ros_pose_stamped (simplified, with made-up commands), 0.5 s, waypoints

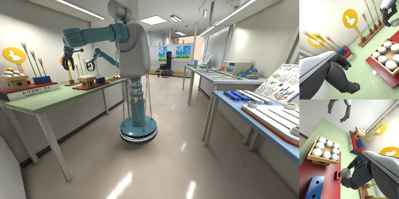R 513 -106 911, -1 -1 -100, 79 62 -1, 18, tips 15 25 124, 16 71 125, 7 45 63. L 536 187 953, 0 -1 -100, -94 35 0, 56, tips 15 -11 124, 21 -82 125, 4 -82 125. Base. Camera -155 1148 1036, 1 -93 -37, -100 -1 -1
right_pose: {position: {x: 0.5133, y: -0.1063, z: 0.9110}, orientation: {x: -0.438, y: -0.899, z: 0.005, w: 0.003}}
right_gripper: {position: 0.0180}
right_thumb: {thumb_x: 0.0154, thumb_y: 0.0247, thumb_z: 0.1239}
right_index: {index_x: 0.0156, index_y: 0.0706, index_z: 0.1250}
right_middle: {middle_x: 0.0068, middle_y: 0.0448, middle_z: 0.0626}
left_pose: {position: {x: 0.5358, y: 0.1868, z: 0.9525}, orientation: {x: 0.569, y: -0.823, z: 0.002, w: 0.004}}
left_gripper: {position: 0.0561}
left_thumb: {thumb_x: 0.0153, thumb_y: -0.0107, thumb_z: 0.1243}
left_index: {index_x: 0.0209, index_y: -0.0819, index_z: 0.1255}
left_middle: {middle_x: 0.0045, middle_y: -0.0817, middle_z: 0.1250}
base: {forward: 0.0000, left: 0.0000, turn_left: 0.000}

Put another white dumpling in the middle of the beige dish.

right_pose: {position: {x: 0.5052, y: 0.0112, z: 0.8977}, orientation: {x: -0.527, y: -0.850, z: 0.001, w: 0.004}}
right_gripper: {position: 0.0027}
right_thumb: {thumb_x: 0.0162, thumb_y: 0.0343, thumb_z: 0.1220}
right_index: {index_x: 0.0166, index_y: 0.0610, index_z: 0.1232}
right_middle: {middle_x: 0.0068, middle_y: 0.0449, middle_z: 0.0625}
left_pose: {position: {x: 0.5355, y: 0.1868, z: 0.9523}, orientation: {x: 0.569, y: -0.823, z: 0.003, w: 0.004}}
left_gripper: {position: 0.0565}
left_thumb: {thumb_x: 0.0154, thumb_y: -0.0102, thumb_z: 0.1242}
left_index: {index_x: 0.0209, index_y: -0.0817, index_z: 0.1255}
left_middle: {middle_x: 0.0045, middle_y: -0.0816, middle_z: 0.1249}
base: {forward: 0.0000, left: 0.0002, turn_left: 0.000}
